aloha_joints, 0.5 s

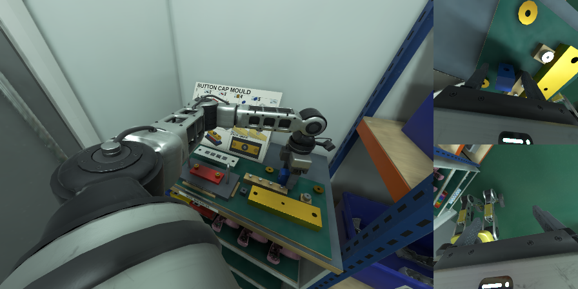R joints 150 89 -106 143 -52 114 -118, 200 -299 1053, 0 0 -100, 0 -100 0, 110. L joints 80 48 -83 93 83 -90 0, 479 239 869, 0 0 -100, -71 -70 0, 72. Torso joints 361. Base. Head 58 35. Camera 86 75 1251, 43 69 -58, 85 -53 0
[1.398, 0.831, -1.447, 1.626, 1.457, -1.575, -0.004, 0.65, 2.625, 1.560, -1.849, 2.497, -0.900, 1.996, -2.056, 1.00, 0.361, 0.000, 0.000, 0.000, 1.014, 0.615]

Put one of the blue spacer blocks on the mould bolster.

[1.438, 0.833, -1.420, 1.633, 1.488, -1.630, 0.000, 0.65, 2.625, 1.559, -1.850, 2.497, -0.901, 1.995, -2.055, 1.00, 0.361, 0.000, 0.000, 0.000, 1.011, 0.615]
